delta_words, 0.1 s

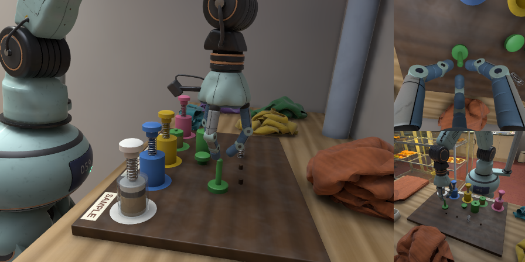R 54 188 474, 0 100 1, 48 -1 88, 23, tips 0 -19 147, 17 10 146, -16 10 147. Base. Camera 297, 1 31 95, 100 -4 0

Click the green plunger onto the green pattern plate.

R down 2 tipaway 0 open 1t500500500i500500500m500500500 B500500500
